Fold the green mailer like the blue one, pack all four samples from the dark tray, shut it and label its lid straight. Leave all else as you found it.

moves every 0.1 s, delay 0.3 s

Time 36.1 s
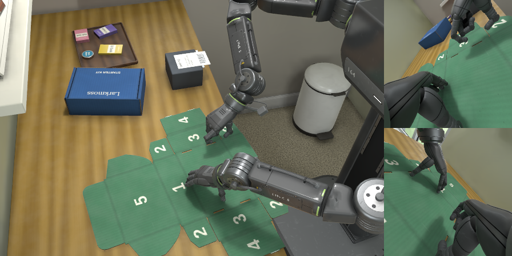C549 R520731443492599492416489447027t513511591i513566591m505536562r492534555l482533550e539659529 L509736405500600500577500437081t513511603i518411604m503410605r489410602l476412586e592679356

R537502487491496506500e501522485 L501505500
R530505489491496506500 L501507500
R519513493493497505500 L501509501
R510521497495498504500 L501511500
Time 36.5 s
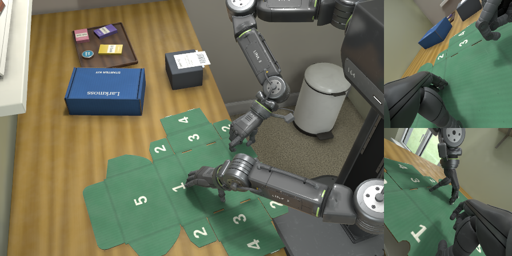C549 R534731436485597482420477445028t513511591i513567591m505536563r492534556l482533550e538667524 L509737405500600500578500437081t513511603i518411604m503410605r489410602l476412586e592680357

R503519500 L501511500
L501511500m500500502
hold
hold
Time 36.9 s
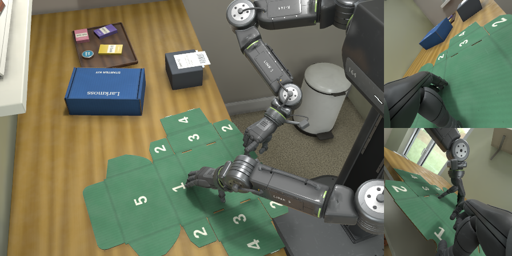C549 R544735432478593472425465444028t513511590i513567591m505536563r492534556l482533550e539675520 L509737405498600501578502437081t513511603i518411604m503410604r489410602l476412586e593681357

hold
Lt500498501m500499502
hold
R500499500 Lm499499503
hold
Lt500497501
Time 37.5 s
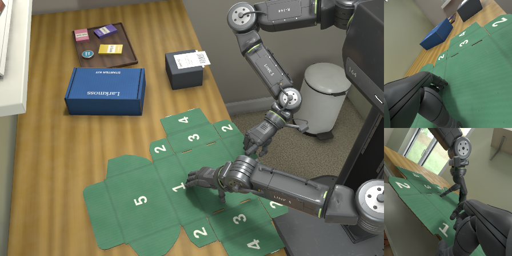C549 R544737432477593471425464444028t513511590i513567591m505536563r492534556l482533550e540677521 L509737405497600501578503437081t513512603i518411604m504411604r489410602l476412586e593681357

hold
Lm499498501
hold
R499501502500499500500
R499507509500496500500
R497513515499493500500e503496518 Lt500497501
R495515513e503498516
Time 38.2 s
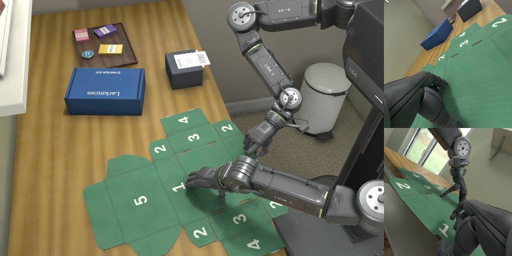C549 R545737432477593471425464444028t513511590i513567591m505536563r492534556l482533550e540677521 L509737405496600502577504437081t513511603i518411604m503411606r489410602l476412586e593681356

R492513505500497499500e501499507
R488508497
R484503494501500499500
R485493494504502495500 Lt500497501
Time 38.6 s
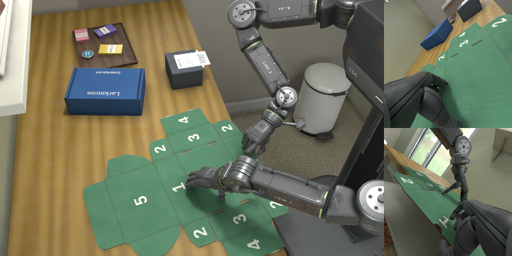C549 R544740435479593469428463441028t513511590i513567591m505536563r492534556l482533550e541677525 L509737405497600502577504437081t513511603i518411604m503411605r489410602l476412586e593681357

R488484496507504490500 Lm499498501
R489476497507506487500 Lm499497501
R487473497505508487500e493466494
R481471494501508490500e495470498
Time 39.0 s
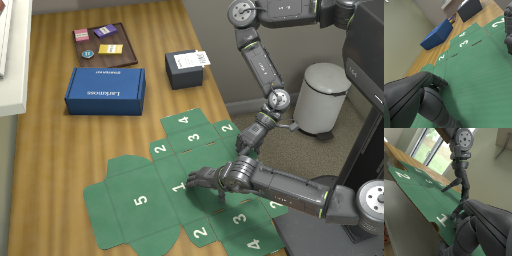C549 R540742434481594470428466439028t513511590i513567591m505536563r492534556l482533550e540675525 L509737405497600501577504437081t513511603i518411604m503411605r489410602l476412586e593681357

R476472491497508493500 Lt501496501m500497500
R470477489495507495500t500503499
R466484487494507496500 Lm501498500
R463492486495506497500t500504498
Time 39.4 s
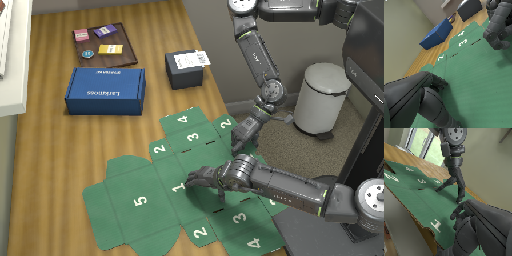C549 R536733433494597477419481445030t513509591i513567591m505536563r492534556l482533550e538665523 L509737405498600501578502437081t512511603i518411604m502410606r489410602l476412586e592681357

R463500486496504498500t500504498e498498490 Lm502500501
R465508486
R469513487 Lt501497501
R479512491t499503499
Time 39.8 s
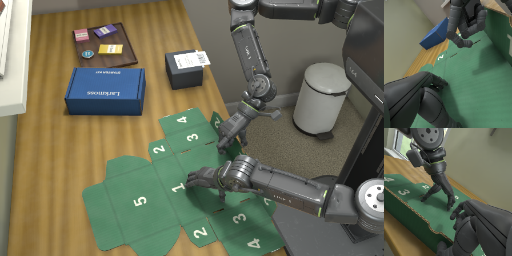C549 R525727429497596471414482453029t513510591i513567591m505536563r492534556l482533550e537662523 L509737405498600501578502437081t512510603i518411604m502409605r489410602l476412586e592681357

R491506497 Lm501501502
R503497503
R513491506t498502499 Lt501497501m502502502
R521490510 Lm503503502
